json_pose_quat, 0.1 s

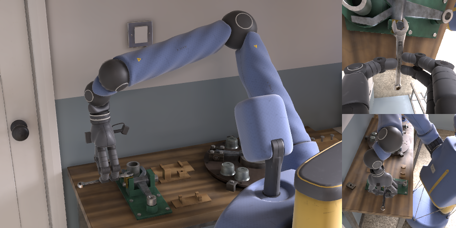R 574 104 78, -16 7 -98, -92 36 17, 5, tips 0 -14 159, 15 14 161, -15 14 161. Camera -588 951 877, 67 -64 -38, -70 -72 -1
{"arm": {"position": [0.574, 0.104, 0.078], "rotation": [0.047, 0.561, -0.823, -0.074], "gripper": 0.005, "thumb": [0.000, -0.014, 0.159], "index": [0.015, 0.014, 0.161], "middle": [-0.015, 0.014, 0.161]}}

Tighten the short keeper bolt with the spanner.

{"arm": {"position": [0.584, 0.101, 0.078], "rotation": [0.038, 0.499, -0.862, -0.076], "gripper": 0.000, "thumb": [0.000, -0.003, 0.153], "index": [0.015, 0.002, 0.155], "middle": [-0.015, 0.003, 0.154]}}
